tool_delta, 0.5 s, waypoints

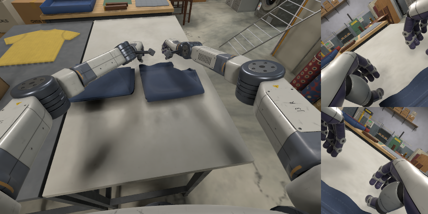R 28 456 732, -29 87 41, -35 -49 80, 22, tips 15 28 124, 21 65 125, 4 65 125, -12 66 121, -27 68 109. L -102 453 702, 11 90 42, -2 42 -90, 22, tips 15 -28 124, 21 -65 125, 4 -66 125, -12 -66 121, -27 -68 109. Base. Head -3 52. Camera 515, 0 78 62, 100 0 0

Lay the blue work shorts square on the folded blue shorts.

R491395398505497508530t500485500i500515500m500514500r500515500l500515500 L545604418501496492530t500515500i500485500m500486500r500485500l500486500 B500500500
